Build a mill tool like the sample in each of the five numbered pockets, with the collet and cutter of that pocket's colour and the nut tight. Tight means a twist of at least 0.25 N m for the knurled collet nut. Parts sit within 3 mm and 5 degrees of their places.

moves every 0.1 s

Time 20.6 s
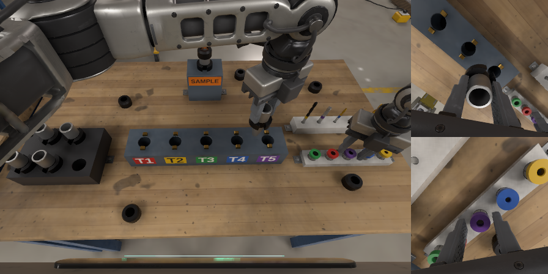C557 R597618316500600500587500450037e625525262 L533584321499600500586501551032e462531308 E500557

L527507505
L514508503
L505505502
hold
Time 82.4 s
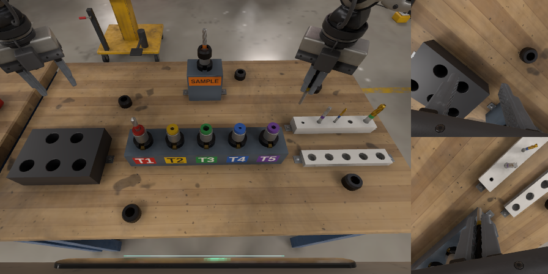C557 R558584340501600500588499452007e607514290 L409586345500600500587500550058e382525278 E500557

R447494487
R446494487
R446494488
R447494488
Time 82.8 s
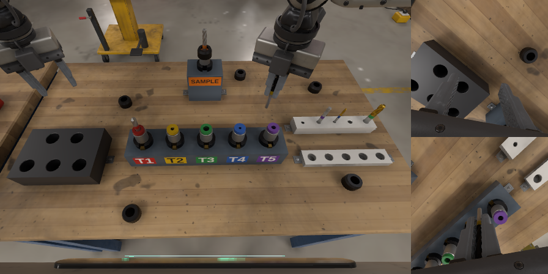C557 R534581334501600500588499452007e595510299 L409587345500600500587500550058e382525278 E500557

R447494488
R447494488e460493517
R447494488
R447494488
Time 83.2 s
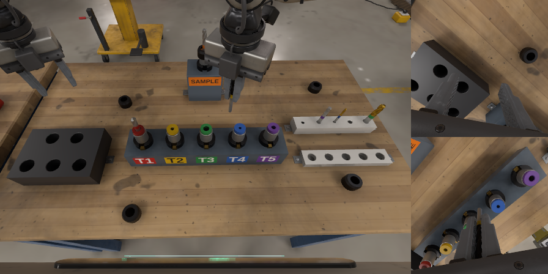C557 R511578329501600500588499452007e577508306 L409587345500600500587500550058e382525278 E500557

R446494487
R447494488
R451496488
R456498490
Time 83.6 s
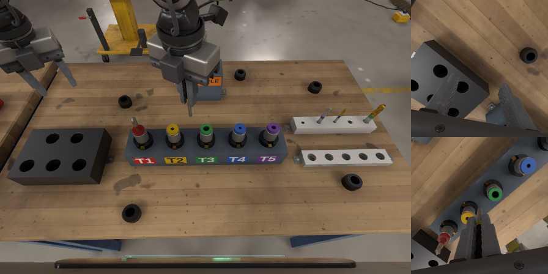C557 R488576324501600500588499452007e557508310 L409587345500600500587500550058e382525278 E500557

R470503493
R484507496
R494505499
hold
